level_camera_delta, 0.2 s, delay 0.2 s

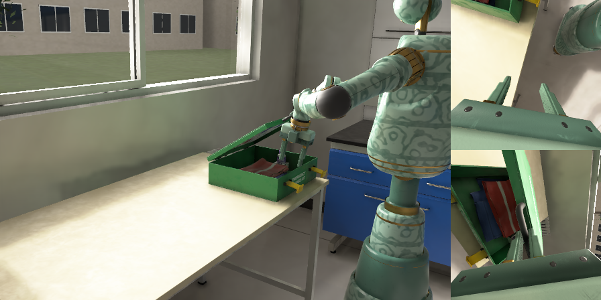R 308 354 1860, -59 69 42, -56 -73 40, 13. L 245 442 1491, -15 98 10, 84 18 -52, 60. Base. Camera 684, 1 27 96, 100 -3 0

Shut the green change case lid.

R520540485499500499499 L500500500 B500500500
